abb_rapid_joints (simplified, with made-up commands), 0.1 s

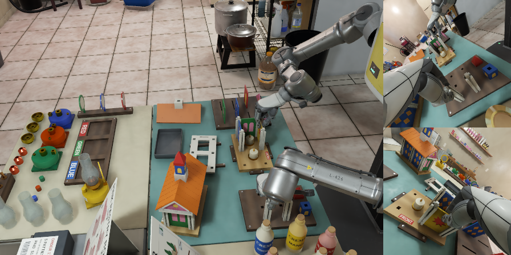R joints 43 33 -71 128 4 -101 85, 534 -47 110, 16 -1 -99, 99 0 16, 0, tips 18 46 134, 18 59 135, 7 49 68, -11 47 60. L joints 42 66 -41 95 108 -73 -62, 596 340 114, 0 0 -100, 0 100 0, 6, tips 16 -34 134, 17 -63 135, 7 -49 68, -11 -47 60. Torso joints 711. Base. Camera 843 1014 1008, -2 -77 -64, -100 6 -5
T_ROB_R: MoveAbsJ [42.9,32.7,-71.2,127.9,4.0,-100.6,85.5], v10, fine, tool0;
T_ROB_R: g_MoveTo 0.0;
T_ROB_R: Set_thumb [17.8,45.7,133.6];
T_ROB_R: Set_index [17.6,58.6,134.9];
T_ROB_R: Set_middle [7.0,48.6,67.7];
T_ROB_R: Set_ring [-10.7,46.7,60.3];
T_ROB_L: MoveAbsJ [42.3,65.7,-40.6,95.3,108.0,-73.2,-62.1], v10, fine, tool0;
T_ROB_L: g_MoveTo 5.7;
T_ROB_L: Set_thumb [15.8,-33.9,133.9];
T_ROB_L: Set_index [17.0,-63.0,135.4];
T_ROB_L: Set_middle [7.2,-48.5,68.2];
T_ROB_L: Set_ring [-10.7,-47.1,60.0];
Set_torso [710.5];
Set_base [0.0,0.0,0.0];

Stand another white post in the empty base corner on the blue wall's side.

T_ROB_R: MoveAbsJ [42.9,32.6,-71.2,128.0,4.2,-100.8,85.4], v10, fine, tool0;
T_ROB_R: g_MoveTo 0.3;
T_ROB_R: Set_thumb [17.8,45.7,132.6];
T_ROB_R: Set_index [17.7,59.7,134.9];
T_ROB_R: Set_middle [7.0,48.5,67.6];
T_ROB_R: Set_ring [-10.7,46.8,60.3];
T_ROB_L: MoveAbsJ [43.1,66.2,-40.1,96.1,108.4,-73.8,-61.0], v60, fine, tool0;
T_ROB_L: g_MoveTo 0.0;
T_ROB_L: Set_thumb [17.8,-52.7,127.9];
T_ROB_L: Set_index [20.0,-44.9,128.4];
T_ROB_L: Set_middle [7.1,-48.0,68.4];
T_ROB_L: Set_ring [-10.6,-46.5,60.4];
Set_base [0.0,0.1,0.0];
